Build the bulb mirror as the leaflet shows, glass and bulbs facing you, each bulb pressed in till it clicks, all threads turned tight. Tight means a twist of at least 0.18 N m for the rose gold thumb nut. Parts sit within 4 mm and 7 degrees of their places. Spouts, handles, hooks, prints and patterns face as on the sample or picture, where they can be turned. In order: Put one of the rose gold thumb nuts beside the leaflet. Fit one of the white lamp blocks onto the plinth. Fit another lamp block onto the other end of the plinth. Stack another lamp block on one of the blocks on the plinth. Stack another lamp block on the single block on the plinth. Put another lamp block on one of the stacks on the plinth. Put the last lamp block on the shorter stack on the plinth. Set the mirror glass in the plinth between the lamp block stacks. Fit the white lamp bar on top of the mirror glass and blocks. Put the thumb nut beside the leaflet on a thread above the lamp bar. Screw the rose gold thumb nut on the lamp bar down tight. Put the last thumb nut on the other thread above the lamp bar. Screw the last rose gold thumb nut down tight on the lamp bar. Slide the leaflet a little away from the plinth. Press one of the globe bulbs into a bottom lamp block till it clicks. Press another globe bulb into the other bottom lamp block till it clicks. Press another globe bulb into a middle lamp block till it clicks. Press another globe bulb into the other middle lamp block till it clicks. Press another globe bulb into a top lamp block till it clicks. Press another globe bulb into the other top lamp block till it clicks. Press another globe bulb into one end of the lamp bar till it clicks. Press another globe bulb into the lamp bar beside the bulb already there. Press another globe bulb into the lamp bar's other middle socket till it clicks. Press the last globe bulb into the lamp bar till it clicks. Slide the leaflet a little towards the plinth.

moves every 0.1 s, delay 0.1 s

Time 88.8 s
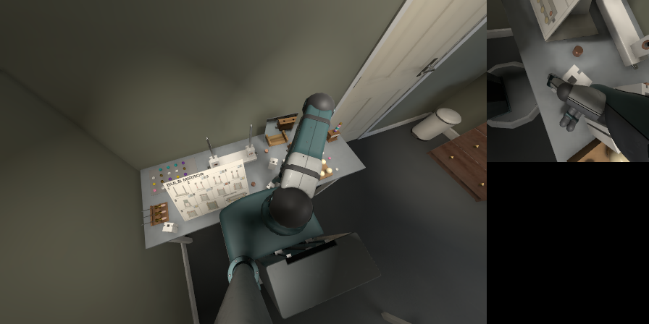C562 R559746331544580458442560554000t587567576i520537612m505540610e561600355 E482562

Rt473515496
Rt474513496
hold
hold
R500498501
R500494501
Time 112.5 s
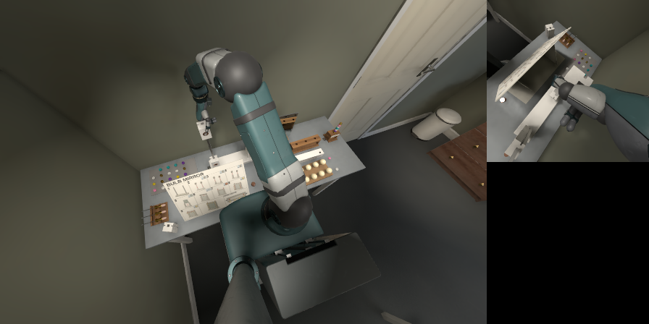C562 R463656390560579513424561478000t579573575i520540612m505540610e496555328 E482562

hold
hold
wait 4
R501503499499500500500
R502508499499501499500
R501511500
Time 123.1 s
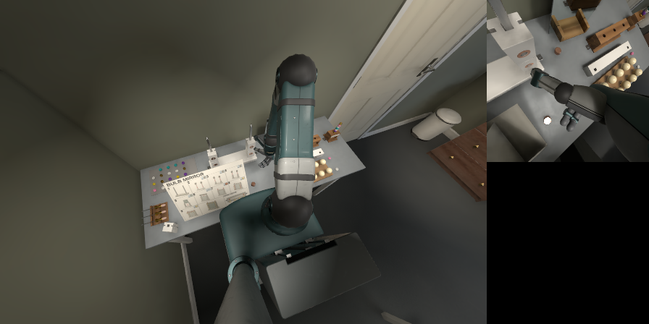C562 R524713356448576461569564534000t607538568i520540612m505540610e532567348 E482562

R509504493501518498500
R509505493500519498500
R509505494500519498500
R508505494501518498500
R508505494501518498500
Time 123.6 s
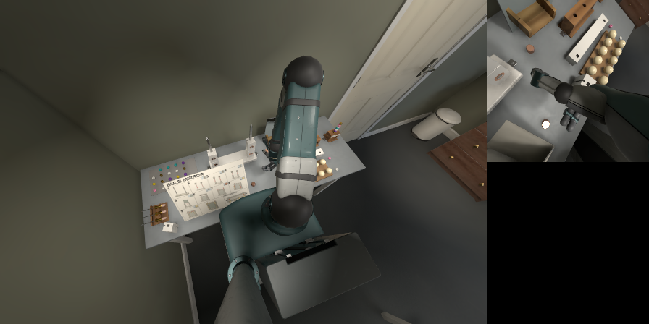C562 R529716353440578484578562506000t607539568i520540612m505540610e538569349 E482562

R509505495501519499500
R509505496500519499500
R509505496500519499500
R509506496501519499500
R509506496501518499500
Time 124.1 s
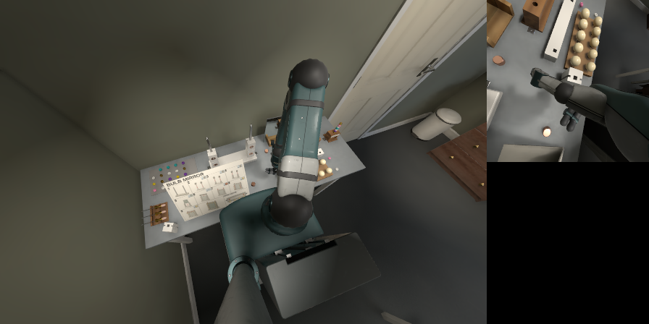C562 R534718352440580504578560482000t607539568i520540612m505540610e541571350 E482562

R509506497501518499500
R509505497501519499500
R509505498501518499500
R506503499501511499500
hold
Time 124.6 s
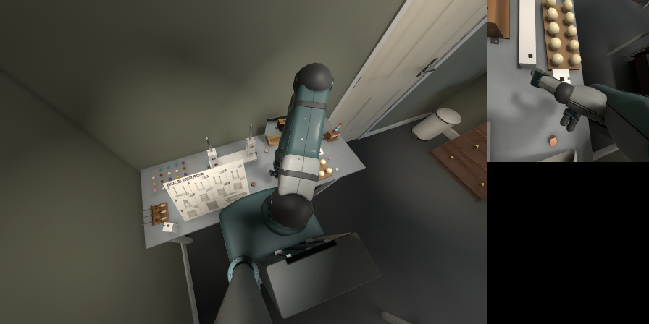C562 R539721351447581526569559458000t607538568i520540612m505540610e546574351 E482562

hold
hold
R504503500500508500500
R509505499501516499500
R511506499501518499500
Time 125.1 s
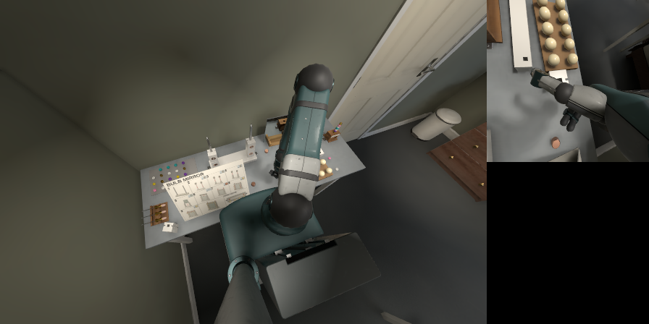C562 R541723351451581532564559450000t607539568i520540612m505540610e548575351 E482562

R511506499501518499500
R512505500501519499500
R512505500501519499500
R512506501502518499500
R512506501502518499500
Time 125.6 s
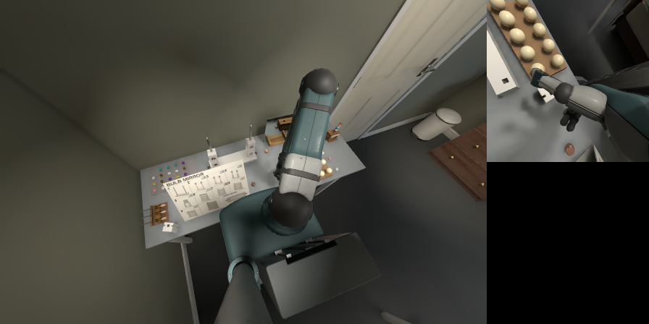C562 R548725352464581547546559434000t607539568i520540612m505540610e551578351 E482562

R510504501501515499500
R508503500500512500500
R506502500500508500500
R504502500501505500500
hold
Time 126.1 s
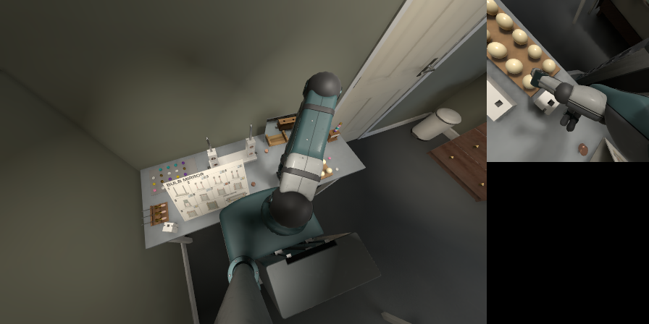C562 R553727352477580555531560426000t607539568i520540612m505540610e555580351 E482562

R500500500500501500500
hold
hold
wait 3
R498501504t498504501
R496503509
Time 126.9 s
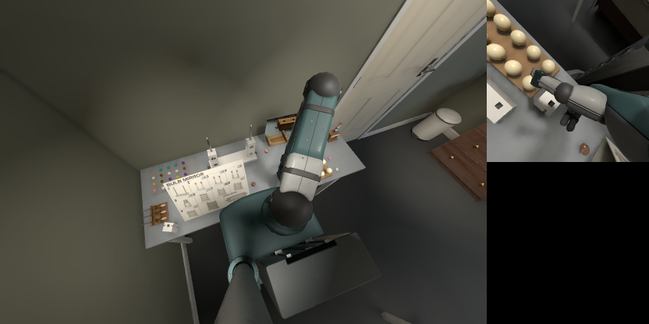C562 R553727352478580556530560426000t607539568i520540612m505540610e555580351 E482562

R492506517
R490509523
R491516521
R493522515
R497525508
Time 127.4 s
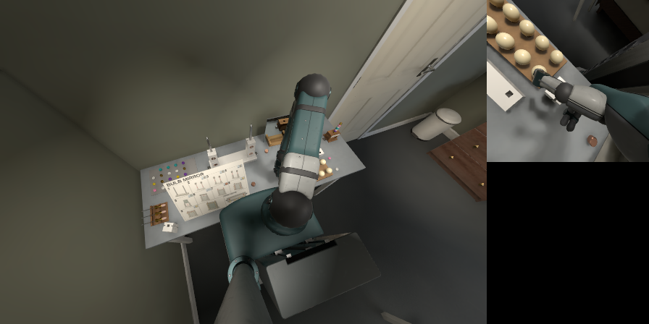C562 R549732361478580556530560426000t605542569i520540612m505540610e549585355 E482562

R499525503
R501522501
R502518500
R502513500
R502507501
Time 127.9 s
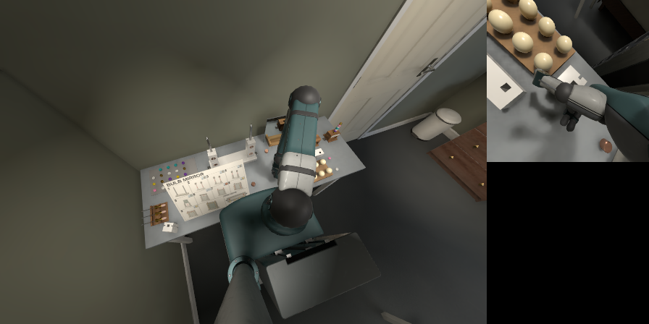C562 R548744363478580556530560426000t605542569i520540612m505540610e549597358 E482562

R501503500
hold
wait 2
Rt502496499
Rt495510503
Rt487521506
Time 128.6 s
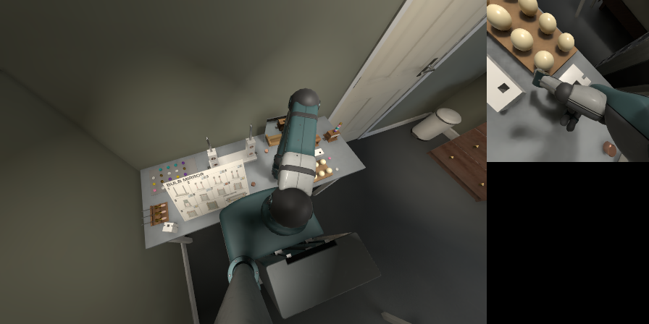C562 R549746364478580556530560426000t605542569i520540612m505540610e549599359 E482562

hold
Rt485520505
Rt483519503
Rt482518502
Rt481517502
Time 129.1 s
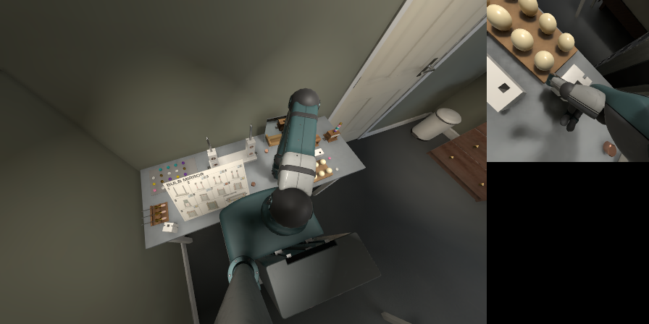C562 R549746364478580556530560426000t587569576i520540612m505540610e549599359 E482562

Rt480516502
hold
Rt478515502
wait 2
R500499499
R500494499
R500487500
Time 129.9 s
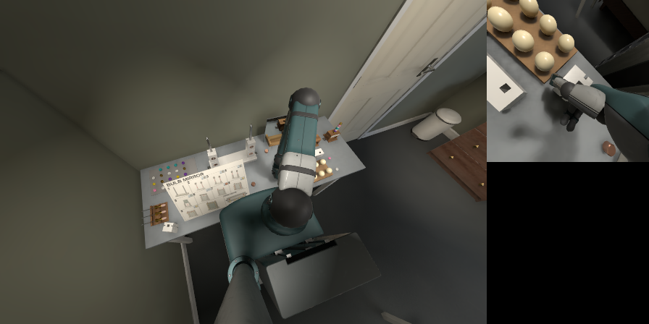C562 R549745364477580556530560426000t586572577i520541613m505540610e550598358 E482562

R500482500
R500479500
R500479499
R500484500
R500490500
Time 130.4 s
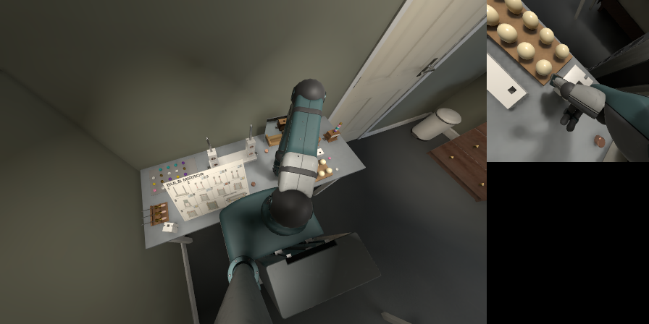C562 R549735364478580556530560426000t587572577i520542613m505540610e549589356 E482562

R500495500
hold
hold
hold
R499499500500499500500
R497497501500497500500
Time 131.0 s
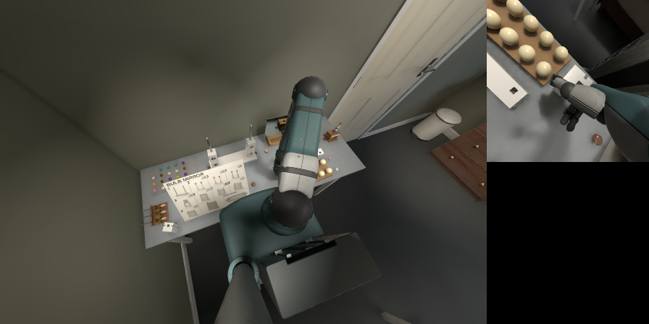C562 R549734364478580556530560426000t586572577i520542613m505540610e549586355 E482562

R495494502500493500500
R493492502499489500500
R491490502499485500500
R490488502499483500500
R490486503499482500500
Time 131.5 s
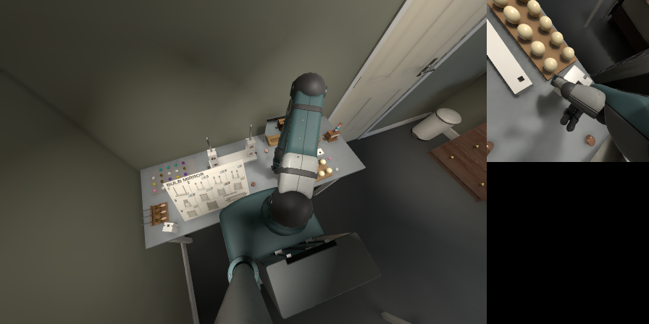C562 R544729365466580549545560434000t584575577i520542613m505540610e546581354 E482562

R490486502498481501500
R490486502498480501500
R490485502499481501500
R491485503499481501500
R492485503499481501500
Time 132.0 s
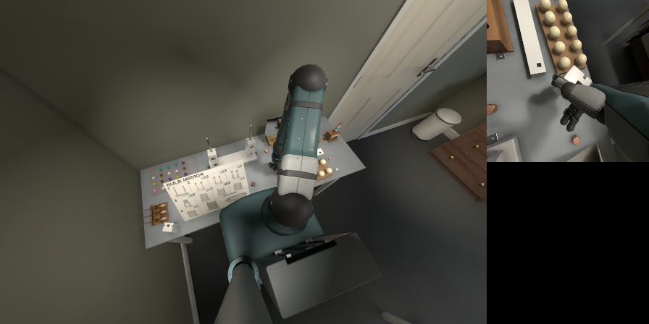C562 R539722365451581533564559450000t584575577i520542613m505540610e543575352 E482562

R493485502498481501500
R494484502498481501500
R494484503499481501500
R494484503499481501500
R495483503499480501500
